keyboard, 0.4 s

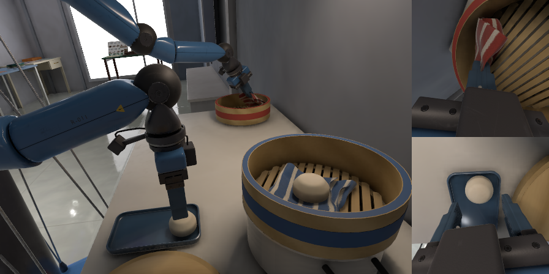R -84 306 378, 0 100 0, 22 0 -98, 68. L 168 291 1047, 47 85 25, -75 53 -39, 3. Base. Camera 390, -4 42 91, 100 9 0

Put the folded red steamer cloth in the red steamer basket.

L> a38 f39 s20 k4 j7
